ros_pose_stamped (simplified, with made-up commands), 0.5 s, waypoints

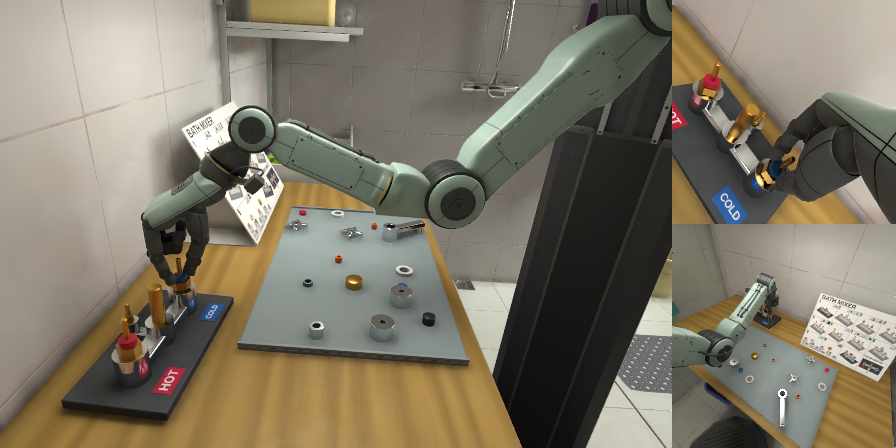R 637 -439 93, 3 -1 -100, 88 -47 3, 1, tips 9 42 149, 31 70 151, 8 53 84, -14 50 75. Base. Camera 896 143 456, -67 -62 -41, -69 72 5
pose: {position: {x: 0.6369, y: -0.4386, z: 0.0927}, orientation: {x: 0.858, y: 0.513, z: 0.011, w: 0.013}}
gripper: {position: 0.0008}
thumb: {thumb_x: 0.0090, thumb_y: 0.0416, thumb_z: 0.1487}
index: {index_x: 0.0306, index_y: 0.0695, index_z: 0.1514}
middle: {middle_x: 0.0085, middle_y: 0.0535, middle_z: 0.0843}
ring: {ring_x: -0.0138, ring_y: 0.0500, ring_z: 0.0750}
base: {forward: 0.0000, left: 0.0000, turn_left: 0.000}

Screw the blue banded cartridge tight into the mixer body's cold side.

pose: {position: {x: 0.6371, y: -0.4389, z: 0.0919}, orientation: {x: 0.858, y: 0.513, z: 0.010, w: 0.012}}
gripper: {position: 0.0004}
thumb: {thumb_x: 0.0225, thumb_y: 0.0454, thumb_z: 0.1466}
index: {index_x: 0.0224, index_y: 0.0653, index_z: 0.1486}
middle: {middle_x: 0.0085, middle_y: 0.0534, middle_z: 0.0836}
ring: {ring_x: -0.0138, ring_y: 0.0510, ring_z: 0.0742}
base: {forward: 0.0001, left: 0.0000, turn_left: 0.000}
